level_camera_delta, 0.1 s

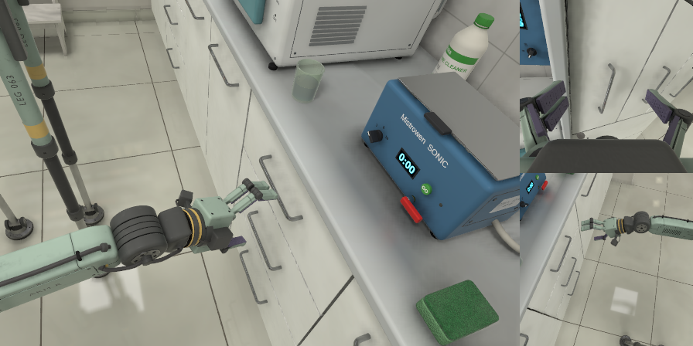R 76 579 392, 77 42 49, -28 90 -33, 120. Camera 1380, 11 75 65, 99 -14 0

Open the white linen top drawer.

R486508513516499519500
